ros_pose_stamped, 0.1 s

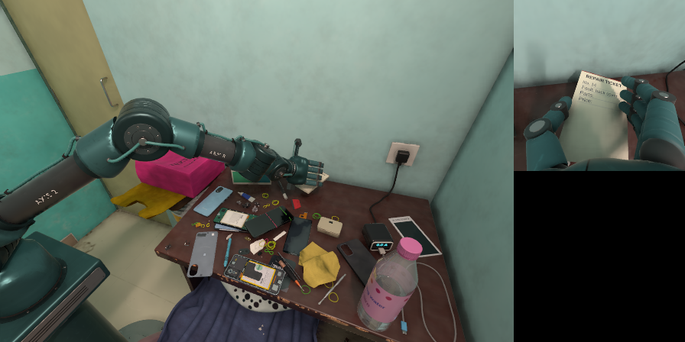R 693 -598 88, 76 -31 -58, -23 -95 22, 76, tips 0 -54 144, 35 40 147, 12 40 147, -12 40 147, -35 55 146. Camera -33 -712 621, 74 34 -58, 38 -92 -5
pose: {position: {x: 0.6925, y: -0.5977, z: 0.0881}, orientation: {x: 0.886, y: -0.054, z: 0.436, w: 0.151}}
gripper: {position: 0.0761}
thumb: {thumb_x: 0.0000, thumb_y: -0.0541, thumb_z: 0.1439}
index: {index_x: 0.0345, index_y: 0.0402, index_z: 0.1465}
middle: {middle_x: 0.0115, middle_y: 0.0402, middle_z: 0.1465}
ring: {ring_x: -0.0115, ring_y: 0.0402, ring_z: 0.1465}
little: {little_x: -0.0345, little_y: 0.0547, little_z: 0.1462}

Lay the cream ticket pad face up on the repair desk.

pose: {position: {x: 0.6965, y: -0.6237, z: 0.0650}, orientation: {x: 0.885, y: -0.065, z: 0.434, w: 0.156}}
gripper: {position: 0.0718}
thumb: {thumb_x: 0.0000, thumb_y: -0.0497, thumb_z: 0.1450}
index: {index_x: 0.0345, index_y: 0.0399, index_z: 0.1466}
middle: {middle_x: 0.0115, middle_y: 0.0399, middle_z: 0.1466}
ring: {ring_x: -0.0115, ring_y: 0.0399, ring_z: 0.1466}
little: {little_x: -0.0345, little_y: 0.0472, little_z: 0.1468}
